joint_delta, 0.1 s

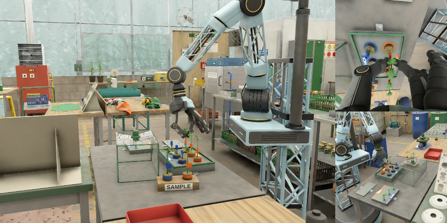R joints -66 18 -54 132 34 49 149, 449 175 122, -15 16 -98, -95 -29 10, 0, tips 0 -13 176, 30 100 174, 0 9 178, -30 100 174. Torso joints 468. Base. Camera 549 1517 451, -1 -99 -16, -100 1 -1

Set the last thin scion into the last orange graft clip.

R504503502500504499496500t500501500i500500500m500499500r500500500 B500500500
